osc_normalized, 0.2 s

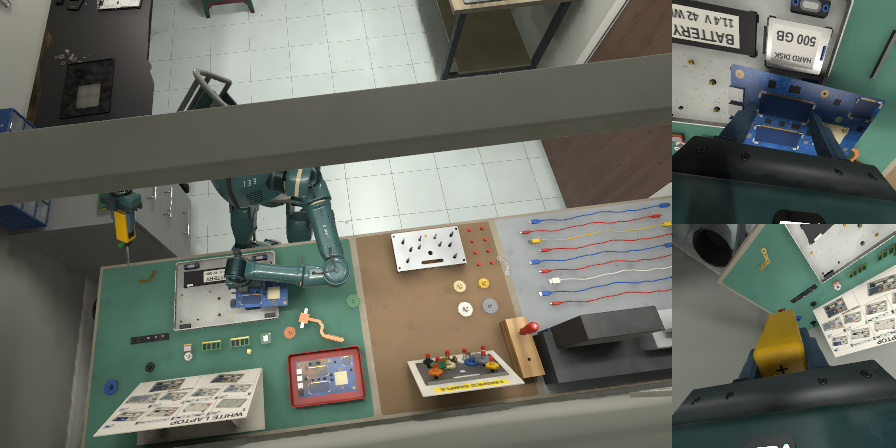R 336 -289 350, 58 -8 -81, 14 99 0, 42. L 384 90 112, 0 0 -100, -28 96 0, 72. Base. Camera 676 512 1529, -38 -12 -92, -24 97 -3

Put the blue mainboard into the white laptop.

[0.000, 0.000, 0.000, 0.000, 0.000, 0.000, 0.42, 0.035, -0.174, 0.004, -0.003, -0.004, -0.013, -0.13, 0.000, 0.000, 0.000]
